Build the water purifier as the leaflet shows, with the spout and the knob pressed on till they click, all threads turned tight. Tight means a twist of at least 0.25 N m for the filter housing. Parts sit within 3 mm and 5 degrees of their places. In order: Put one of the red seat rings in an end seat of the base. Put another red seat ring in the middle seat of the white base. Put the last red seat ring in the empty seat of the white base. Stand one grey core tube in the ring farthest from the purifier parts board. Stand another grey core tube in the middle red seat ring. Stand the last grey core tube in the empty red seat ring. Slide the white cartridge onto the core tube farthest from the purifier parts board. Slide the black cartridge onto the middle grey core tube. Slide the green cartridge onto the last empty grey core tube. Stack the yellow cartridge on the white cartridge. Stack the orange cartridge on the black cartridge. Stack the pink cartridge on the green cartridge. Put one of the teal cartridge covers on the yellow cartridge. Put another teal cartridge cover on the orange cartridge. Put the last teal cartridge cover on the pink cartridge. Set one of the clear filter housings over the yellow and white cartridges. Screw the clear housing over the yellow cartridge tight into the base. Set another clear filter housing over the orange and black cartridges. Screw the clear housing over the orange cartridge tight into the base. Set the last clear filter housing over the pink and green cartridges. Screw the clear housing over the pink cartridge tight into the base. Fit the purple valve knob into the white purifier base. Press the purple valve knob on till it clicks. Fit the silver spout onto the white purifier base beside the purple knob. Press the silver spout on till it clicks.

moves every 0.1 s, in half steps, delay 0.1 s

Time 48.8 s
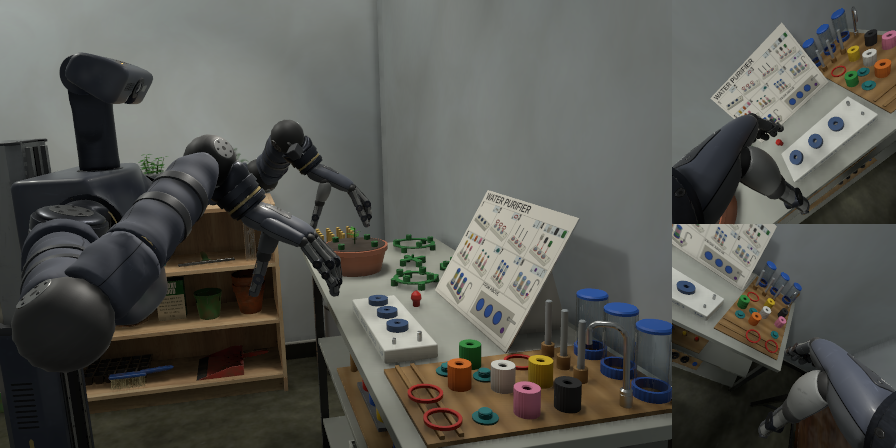C512 R482566459500600500600500503096t515488623i521606624m504606625r487607622l472604602e430552390 L500565568500600500400500497096t515512623i521394624m504394625r487393622l472396602e449544639

hold
B500500504
B500500515
B500500530
L498500504 B500500545
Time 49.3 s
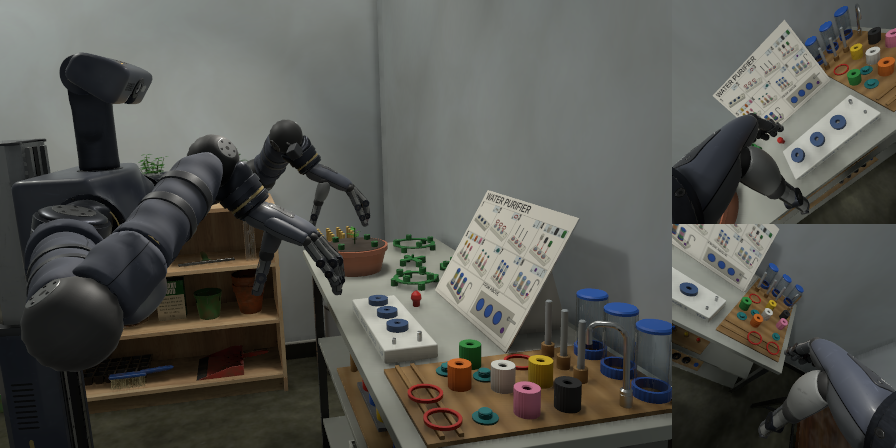C512 R483566462500600500600500506096t515488623i521606624m504606625r487607622l472604602e432552390 L499565571500600500400500494096t515512623i521394624m504394625r487393622l472396602e447544640

R501500504 B500500556
L498500504 B500500565
R500498503 B500500571
B500500575
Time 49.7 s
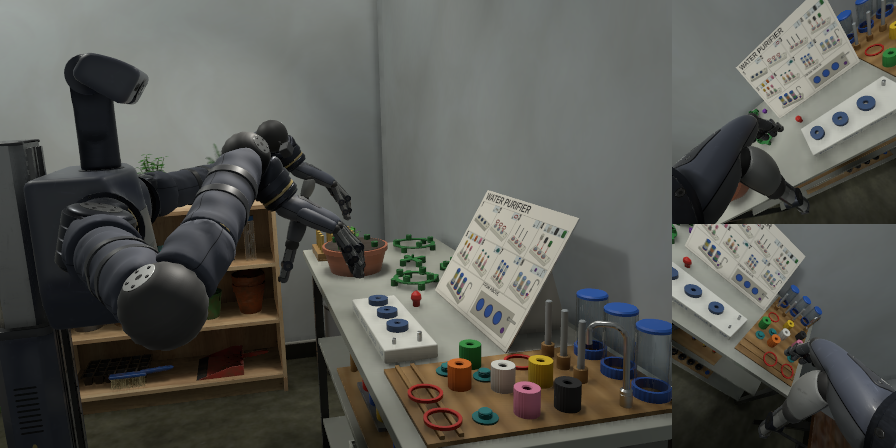C512 R492567481500600500597500523096t515488623i521606624m504606625r487607622l472604602e451552401 L488565591500600500403500477096t515512623i521394624m504394625r487393622l472396602e428544649

B500500575
B500500571
B500500564
B500500555
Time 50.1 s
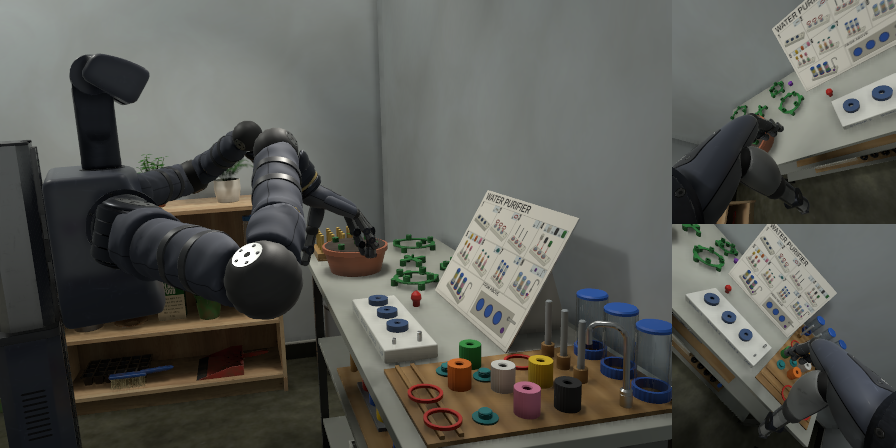C512 R498566507500600500590500543096t515488623i521606624m504606625r487607622l472604602e476552420 L470565614500600500410500457096t515512623i521394624m504394625r487393622l472396602e399544657

B500500543
R500500497 L501500499 B500500529
B500500514
R500502494 L503500497
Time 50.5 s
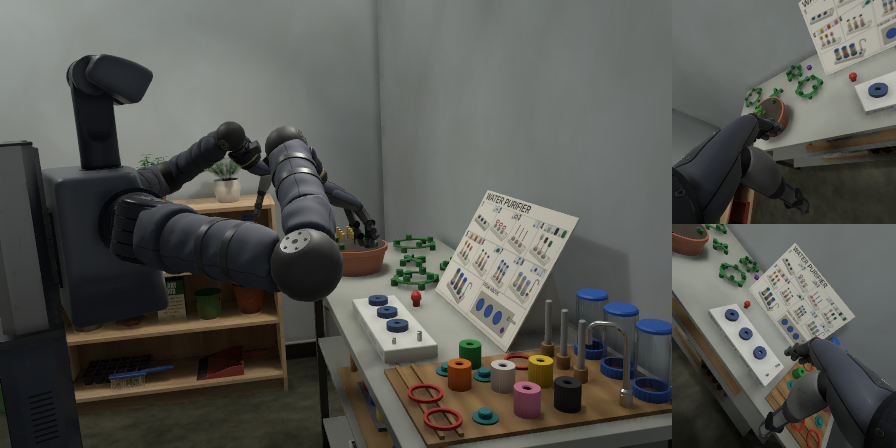C512 R499566521500600500585500553096t515488623i521606624m504606625r487607622l472604602e489552434 L459565624500600500415500447096t515512623i521394624m504394625r487393622l472396602e380545659

hold
hold
hold
R500498503
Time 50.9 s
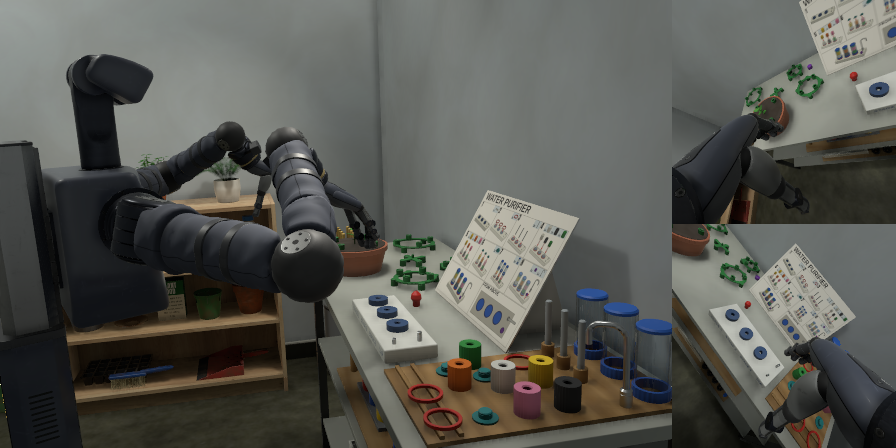C512 R499567520500600500585500553096t515488623i521606624m504606625r487607622l472604602e489552434 L459565623500600500415500447096t515512623i521394624m504394625r487393622l472396602e380545659

hold
R500500500
hold
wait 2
Re496488493
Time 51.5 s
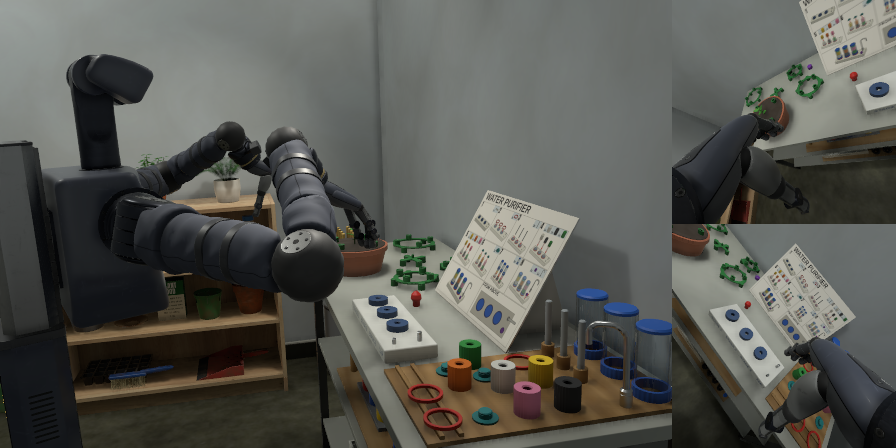C512 R499566520500600500585500553096t515488623i521606624m504606625r487607622l472604602e489552434 L459565623500600500415500447096t515512623i521394624m504394625r487393622l472396602e380544659

Re493478490
Re491470487
Re489470485 Le497496500
Re488472487 Le497498500
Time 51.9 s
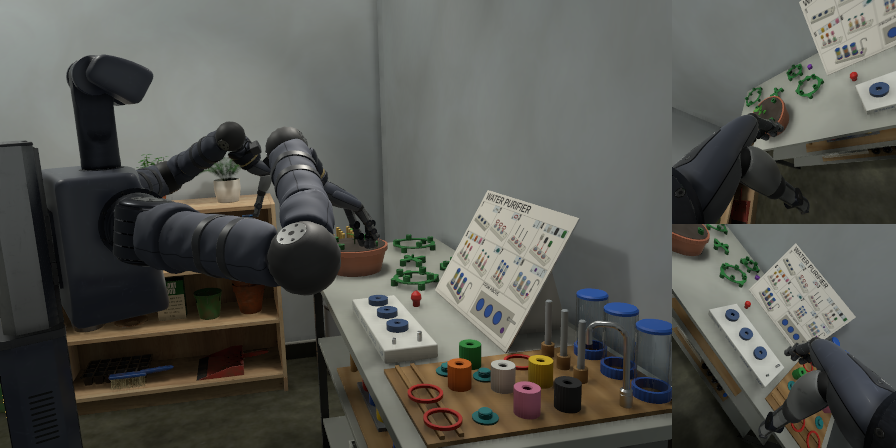C512 R499566520500600500585500553096t515488623i521606624m504606625r487607622l472604602e488548432 L459565623500600500415500447096t515512623i521394624m504394625r487393622l472396602e380544659

Re489476488
Re491478490
Re492478494
Re491476492
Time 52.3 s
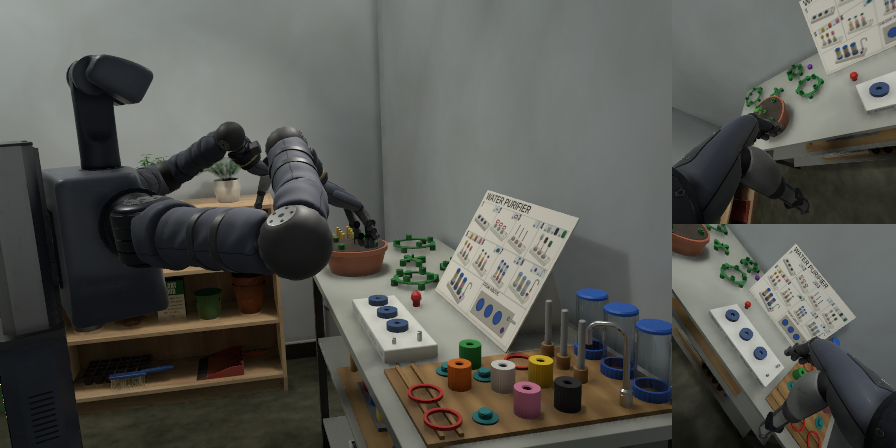C512 R499566520500600500585500553096t515488623i521606624m504606625r487607622l472604602e486542430 L459565624500600500415500447096t515512623i521394624m504394625r487393622l472396602e379544659

Re491476492
Re491478492
hold
hold
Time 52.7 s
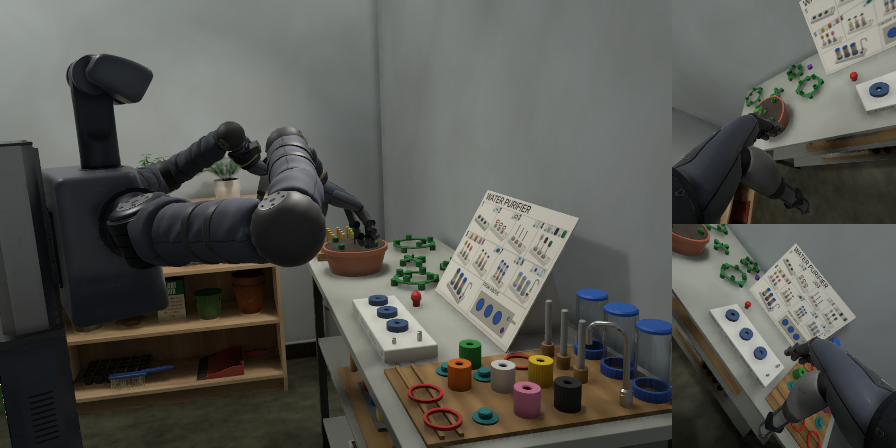C512 R499566520500600500585500553096t515488623i521606624m504606625r487607622l472604602e484537428 L459565623500600500415500447096t515512623i521394624m504394625r487393622l472396602e379544659

hold
Rm500499500
Ri498500500m500485500r500492501l500499501
Ri496500500m500453485r500462496l502480507
Ri495500500m501445465r502437471l505448498
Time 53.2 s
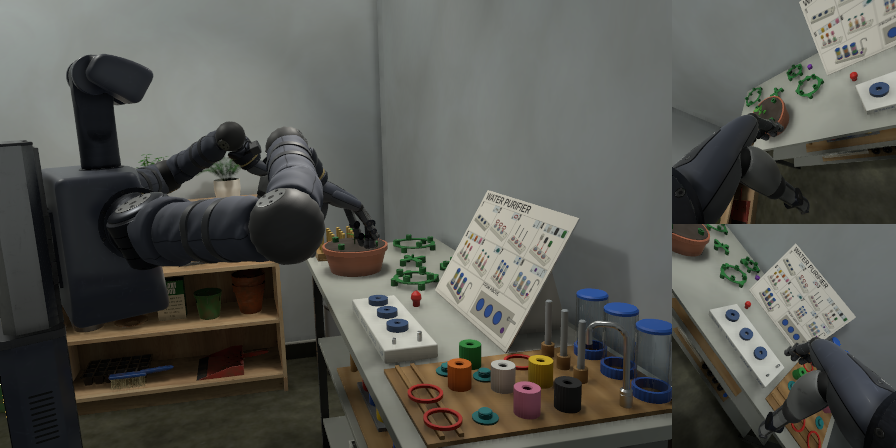C512 R499566520500600500585500553096t515488623i521606624m504603625r487605622l472604602e484537428 L459565623500600500415500447096t515512623i521394624m504394625r487393622l472396602e379544659

Rm502457453r502446450l507437471
Ri498500500m502482464r502473451l505458452
Rr501495472
Rm501499494l500500482
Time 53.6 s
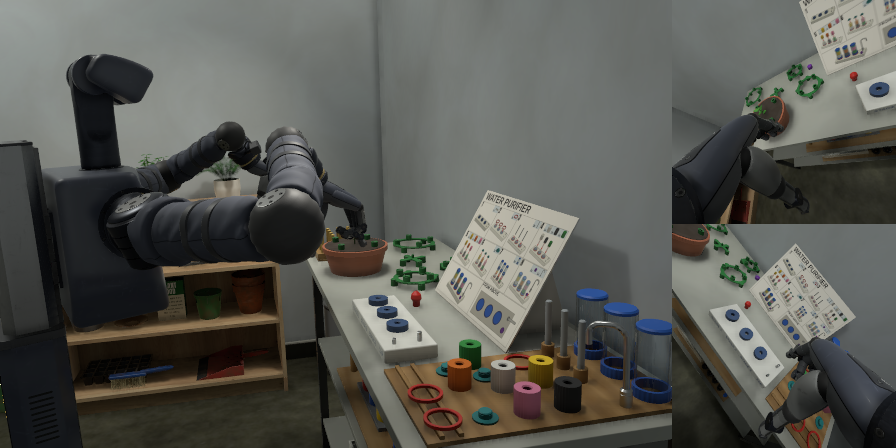C512 R499566520500600500585500553072t515488623i516604624m506545580r489540576l479538579e484537428 L459565623500600500415500447096t515512623i521394624m504394625r487393622l472396602e379544659

hold
R519508497500504500500t500508501i500492501r500500499l501500498 L487496509500502500500
R550524493500508500500t500512501i500489501 L462486526500504500500
R577538487500514500500t500513501i500488501 L438478542500506500500
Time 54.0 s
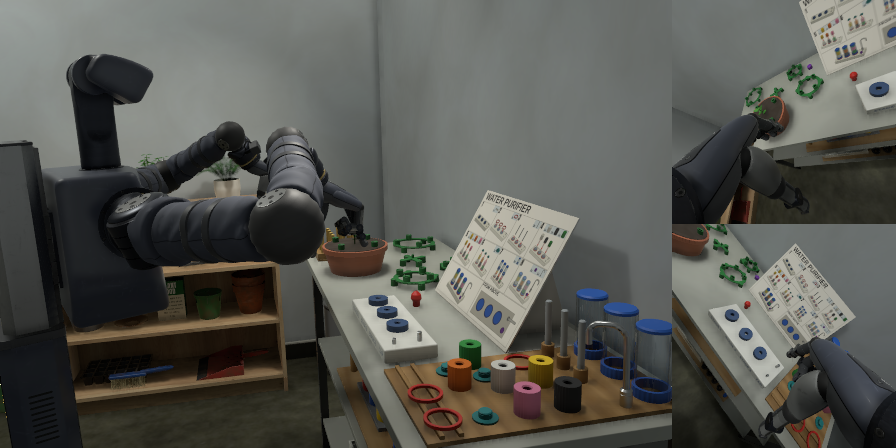C512 R500567520500600500585500552069t515489623i516603624m506544574r490540567l479538561e484537428 L459565624500600500415500447096t515512623i521394624m504394625r487393622l472396602e378544659

R591544485500518500500t500509499i499494500 L424474550500508500500
R599546484500518500500i500494497e503508503 L419472554500510500500
R603548483499518499500t500504498i500496499e507504507 L418470555500510500500
R603548483500520497500t500511500i500489501m500500499r500500498l500501498e511504512 L418470555500508500500
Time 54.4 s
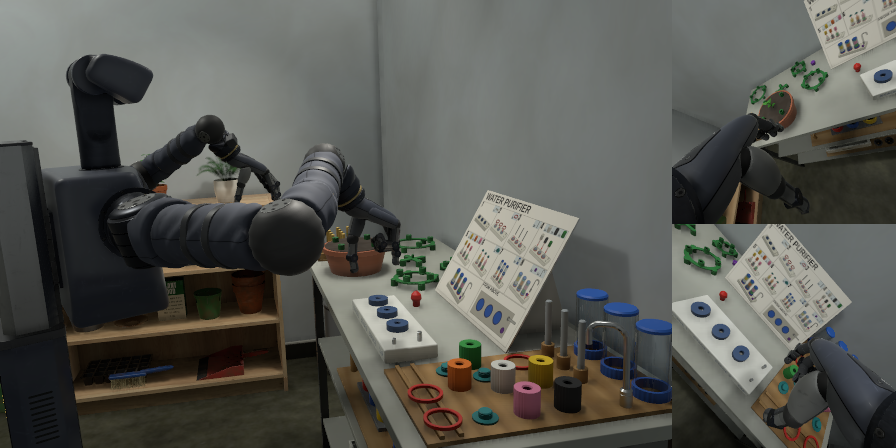C512 R519576517499600500591501542049t515503624i515591625m507544574r490540567l479539560e484540428 L444559634500600500412500452096t515512623i521394624m504394625r487393622l472396602e359544661

R603550483500520497500t500500499i500500499m499500500r500500499l500500499 L419470554500508500500
R604550485501518499500t500504501i500495499m500500499 L420472555499510501500
R604550485501518499500t501511501i501489498m500500497r500501498l500500498 L419472556499510501500
R603550483500518497500t500497500i500503499m500500501r500500501l500500501 L425474551500508500500
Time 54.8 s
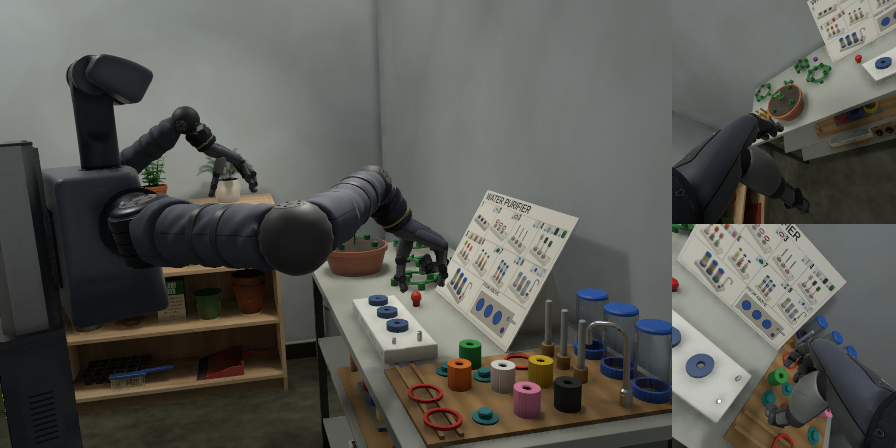C512 R541586514499600500596501529042t515508623i515585623m506544574r490540565l479539559e487542431 L426553646500600500409500458096t515512623i521394624m504394625r487393622l472396602e337544656

R603548483500520497500t498495498m500500501r500500501 L438478542500506500500
R603548486499520499500 L459486529501504501500
R603552486500518500500 L482494513
R596560487501516499500e531514553 L497498503
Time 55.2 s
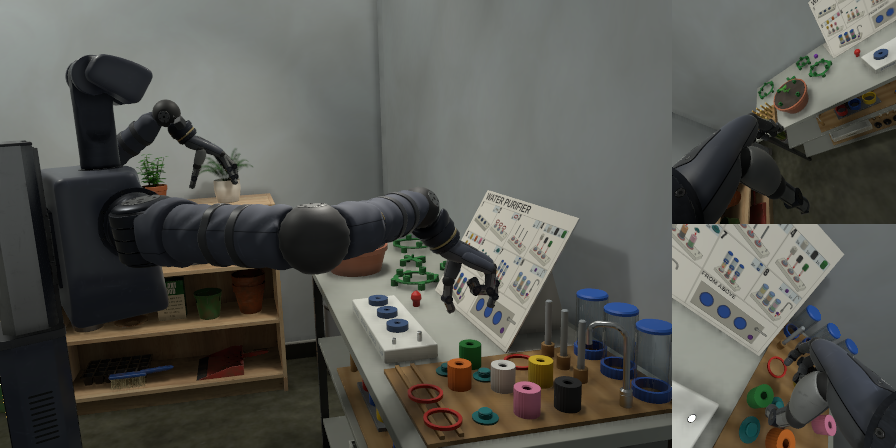C512 R562597510499600500599501516044t514507622i515587623m506544574r490540566l478539560e493544439 L413549654501600500407501462096t515512623i521394624m504394625r487393622l472396602e323544651

R583570488500516497500e528518553
R560572492500514497500e523520547
R536568498
R517548501
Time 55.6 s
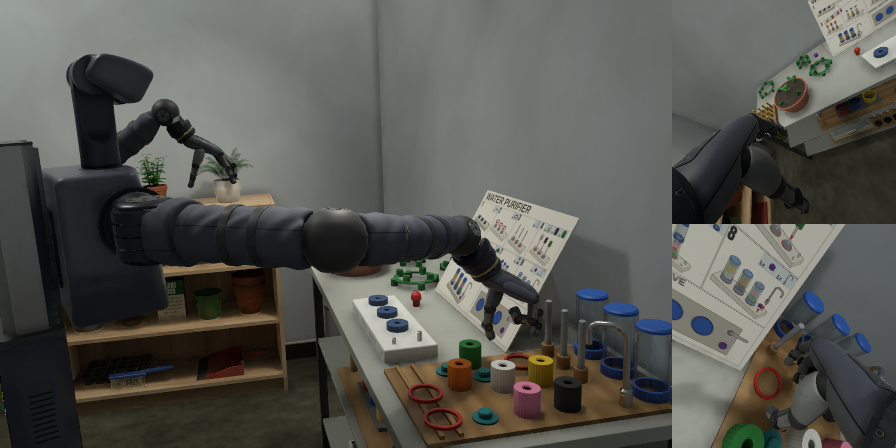C512 R578609508499600500600501506045t513506622i515588622m506544574r490540566l478539560e498548450 L413548655500600500407500463096t515512623i521394624m504394625r487393622l472396602e323544651

R504524499
hold
hold
hold
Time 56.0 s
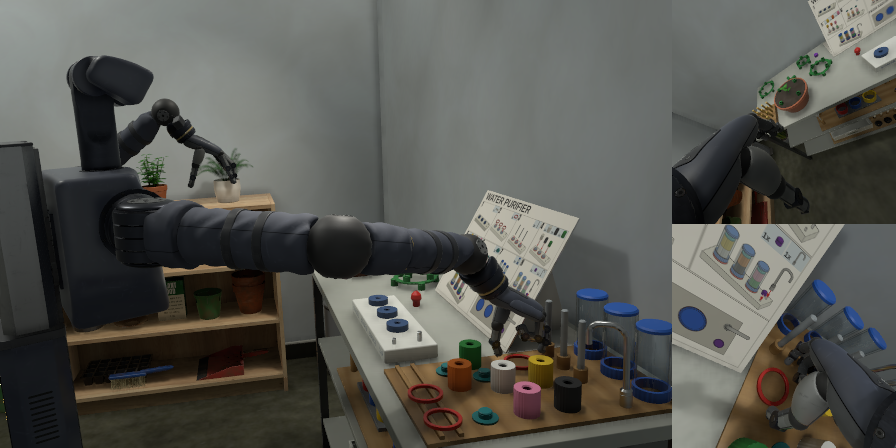C512 R582617507500600500600500504045t513506622i515588622m506544574r490540566l478539560e499550453 L413548655500600500407500463096t515512623i521394624m504394625r487393622l472396602e324544651

R499510501
R499518501
R499522501
R500518500
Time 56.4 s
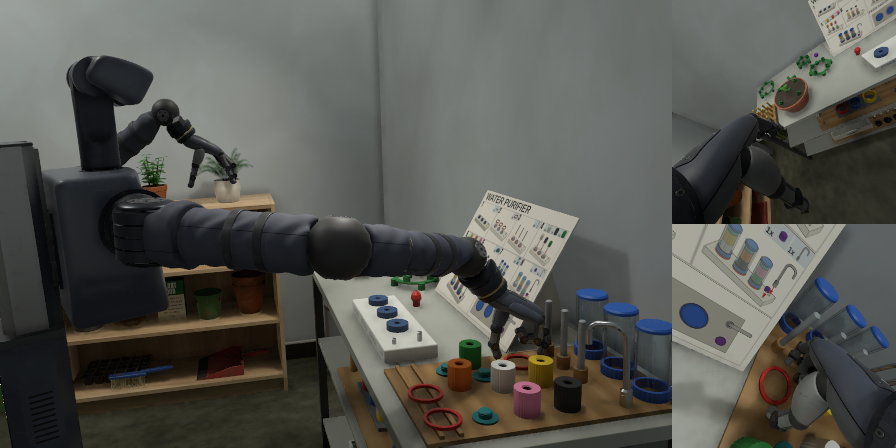C512 R581619508500600500600500504045t513506622i515588622m506544574r490540566l478539560e499551453 L413548655500600500407500463096t515512623i521394624m504394625r487393622l472396602e324544651

R500512500
R500508500
hold
hold
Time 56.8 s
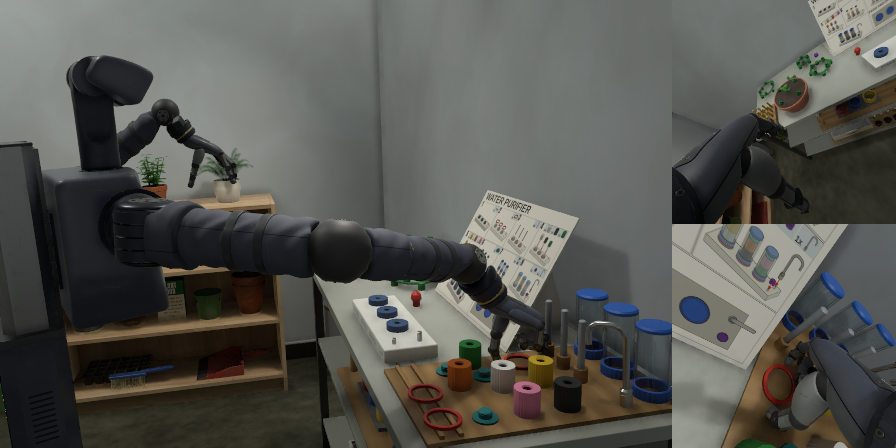C512 R581622508500600500600500504045t513506622i515588622m506544574r490540566l478539560e499552453 L412548655500600500407500463096t515512623i521394624m504394625r487393622l472396602e324544651

Rt500499500
hold
R500506500t502501498i500496495
R500512500t503507491i500495492
R500516500t502506491i500496492
Rt502506492i500496492
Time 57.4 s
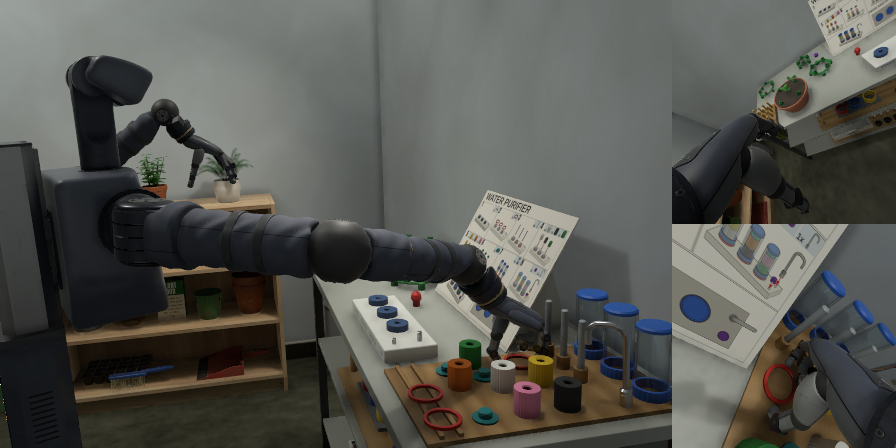C512 R581623508500600500600500504039t515509617i515583616m506544574r490540566l478539560e499552454 L412548655500600500407500463096t515512623i521394624m504394625r487393622l472396602e324544651

Rt501504493i501496493
Rt500503501i500497501l500500499 L500500500
Rt500504502i500497503m500500498r500500498l501501498
Ri500497502m500500497r500500497l501500497
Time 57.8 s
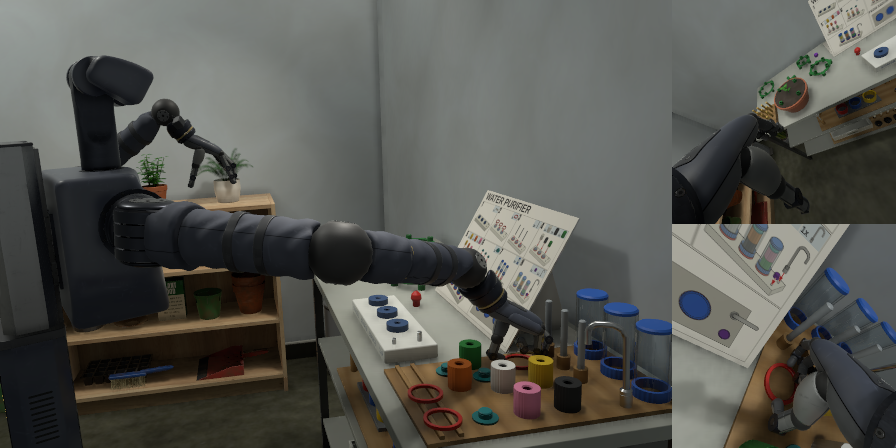C512 R581624508500600500600500504033t515514611i516580611m506544574r490540566l478539559e499553454 L413548655500600500407500463096t515512623i521394624m504394625r487393622l472396602e324544651

R499506499t500504497i500496497m500500497
Rm500500497r500501498l500500498
Rr500501498
Rl500501499
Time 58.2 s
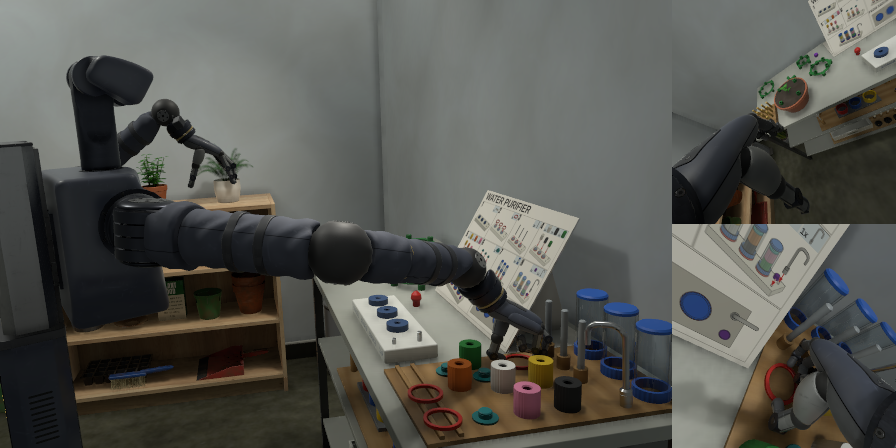C512 R581624508500600500600500504032t515514610i515580610m506544570r490540563l479539557e499553454 L413548655500600500407500463096t515512623i521394624m504394625r487393622l472396602e323544651

Rt500505499i501495499m500500499r500501498l500501499
R500500500
R501494499t500507499i501493499m500500498r500501498l500500498
R500488500
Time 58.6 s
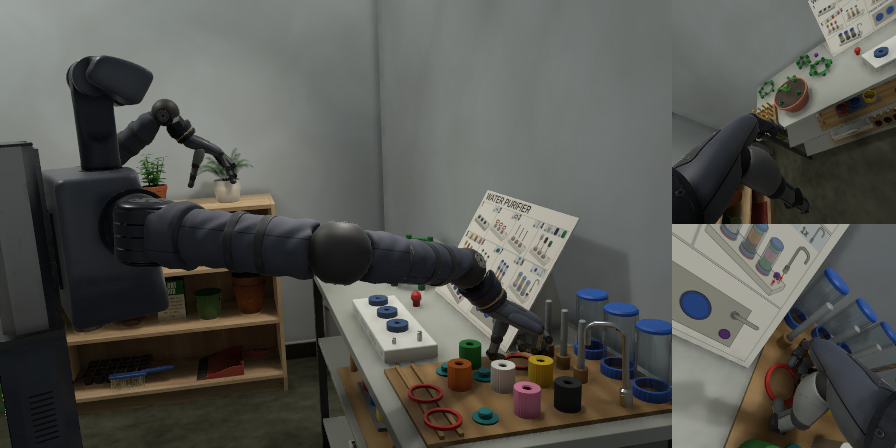C512 R581624508500600500600500504033t515514610i516580610m506544569r490542561l478540555e499553454 L413548655500600500407500463096t515512623i521394624m504394625r487393622l472396602e323544651

R500486500t501508499i501492499m500500497r500500498l500500498
R500484500
R499466501t501510499i501490498m500501498r500501498l500501499
R495446507
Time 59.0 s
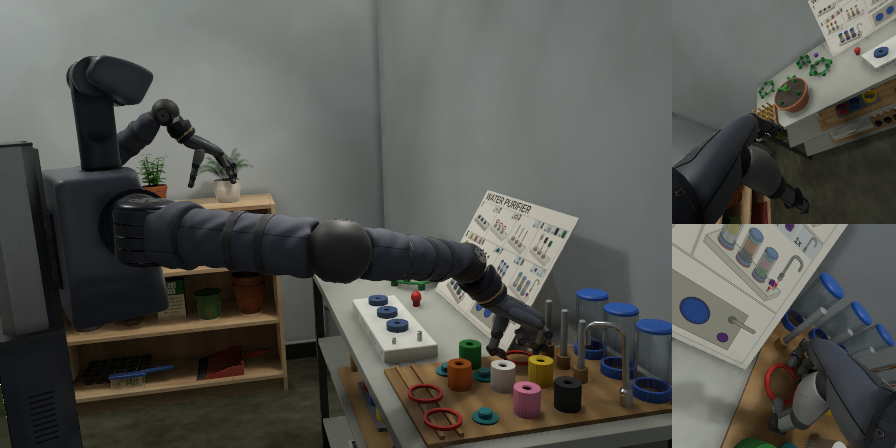C512 R581621508500600500600500504032t515514610i516579611m506544566r490542559l478540553e499552453 L413548655500600500407500463096t515512623i521394624m504394625r487393622l472396602e324544651

R482442522t500511498i501489497m500501498r499501498l500501498
R468452542e501476501
R450472567e505480512
R437490583501500501500e509490522
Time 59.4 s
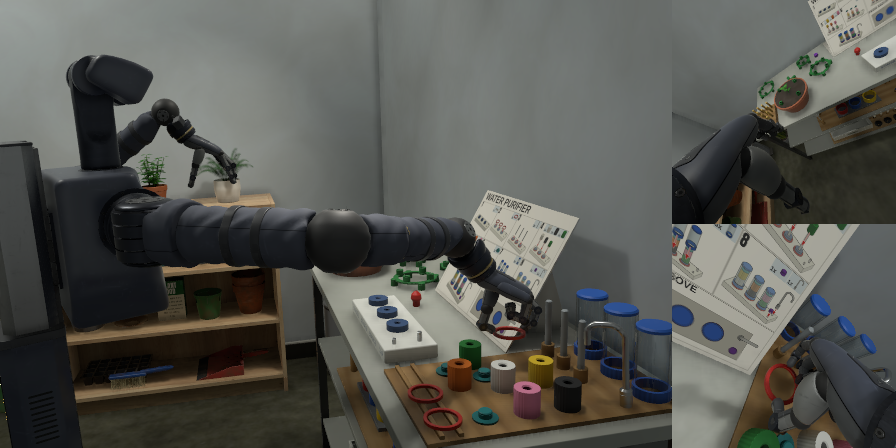C512 R576610514500600500600500504033t515514610i515579611m506545564r490543557l478541551e499548452 L413548655500600500407500463096t515512623i521394624m504394625r487393622l472396602e323544651

R430500590e510498529
R430500590e511498533
R430498590501500499500e513498542
R430498590503500500500e513498547
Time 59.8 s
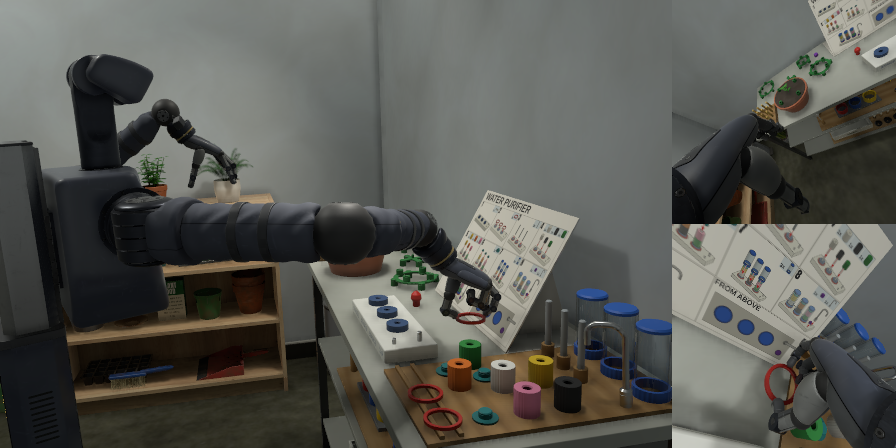C512 R563609530500600501600500504033t515514610i515579611m506545564r489543557l478541551e501547458 L413548655500600500407500463096t515512623i521394624m504394625r487393622l472396602e323544651

R430500590e514500557
R431500588e512498562
R431500588e510500566
R430500590501500501500e508502568
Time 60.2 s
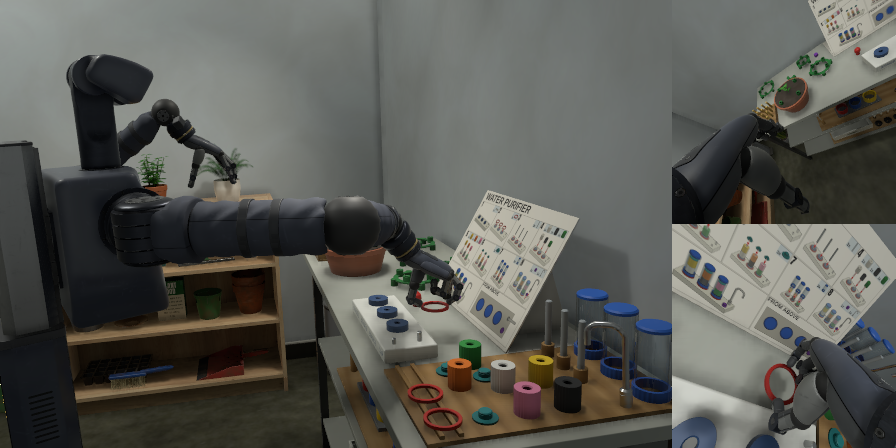C512 R547609552500600502600500504033t515514610i515579611m506545564r489543557l478541551e504546469 L413548655500600500407500463096t515512623i521394624m504394625r487393622l472396602e323544651

R430500590e504502574
R431502588e501502579
R431504588501498499500e497504583
R433506587503498500500e492506585
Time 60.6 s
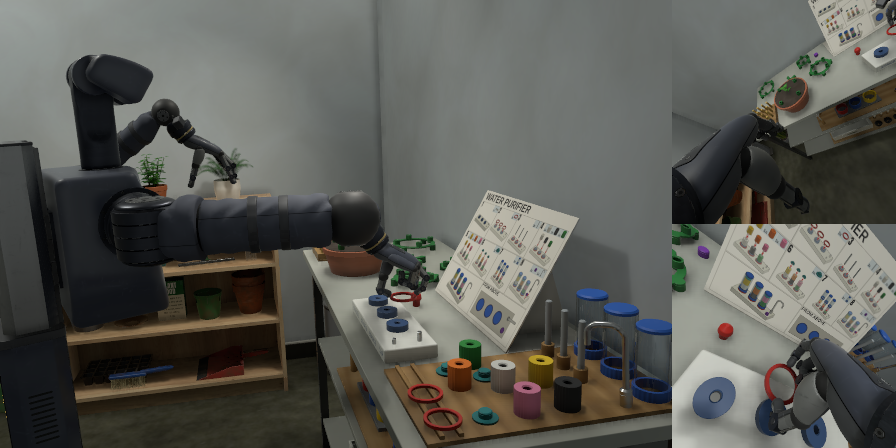C512 R532609571500600503600500504033t515514610i515579611m506545564r489543557l478541551e505547486 L413548655500600500407500463096t515512623i521394624m504394625r487393622l472396602e323544651

R442512573
R456516553
R477512528
R492504509
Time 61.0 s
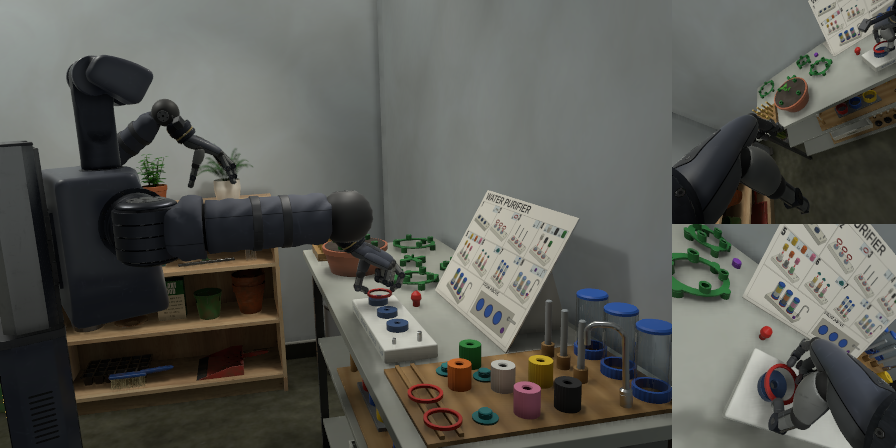C512 R521612585500600504600500505033t515514610i515579611m506545564r489543557l478541551e503549501 L413548655500600500407500463096t515512623i521394624m504394625r487393622l472396602e323544651

hold
hold
R498504504491500490500
R497508508483500481500
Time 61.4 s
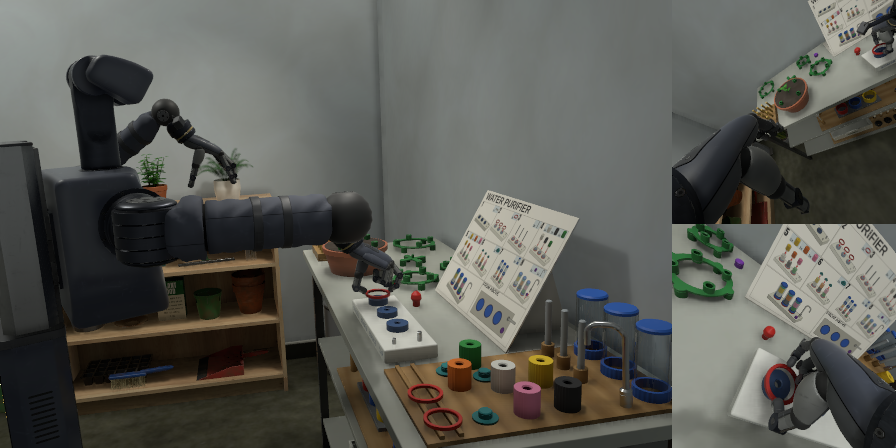C512 R521612585500600504600500504033t515514610i515579611m506545564r489543557l478541551e503549502 L413548655500600500407500463096t515512623i521394624m504394625r487393622l472396602e323544651

R494508508487500485500
R497506503
R503506497
R504506496
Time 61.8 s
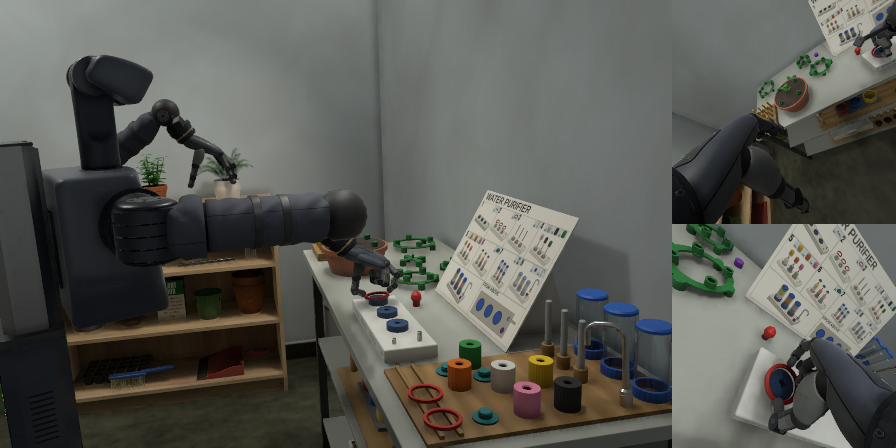C512 R520614586509600496600491505033t515514610i515579611m506545564r489543557l478541551e501549508 L412549655500600500407500463096t515512623i521394624m504394625r487393622l472396602e323544651

R503506497503500503500
R501506499505500506500
R500506497509500510500
R502508496512500511500
